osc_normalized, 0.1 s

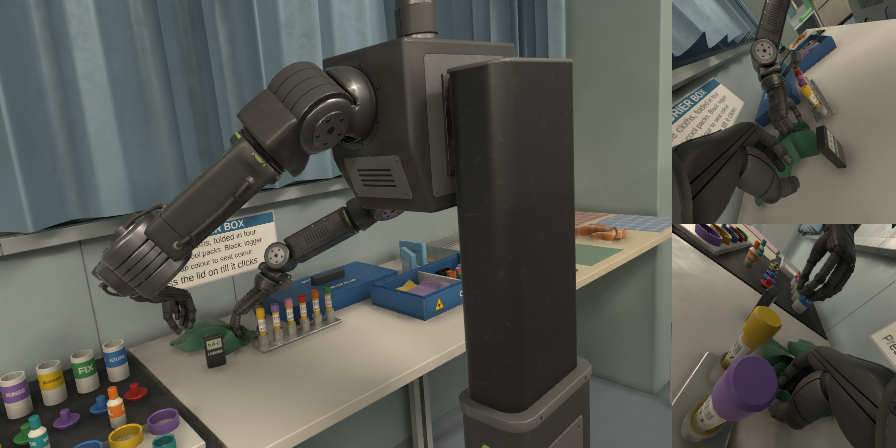R 547 91 12, 0 1 -100, 41 91 1, 19, tips 13 27 103, 17 58 104, 3 61 105, -11 58 102, -23 60 92. L 541 252 92, 3 -11 -99, -26 96 -11, 14, tips 13 -26 104, 18 -53 105, 4 -53 105, -10 -53 102, -23 -55 92. Base. Camera -464 632 473, 76 -63 -19, -65 -75 -10

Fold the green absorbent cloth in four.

[0.001, -0.005, -0.005, 0.002, -0.005, 0.000, 1.00, 0.000, 0.007, -0.001, 0.001, -0.011, 0.000, 0.000, -0.010, 0.001, 0.000, -0.012, 0.000, 0.000, -0.012, 0.000, 0.000, 0.000, 0.000, 0.000, 0.000, 0.000, 0.64, 0.000, 0.000, 0.000, 0.000, 0.000, 0.000, 0.000, 0.000, 0.000, 0.000, 0.000, 0.000, 0.000, 0.000, 0.000, 0.000, 0.000, 0.000]
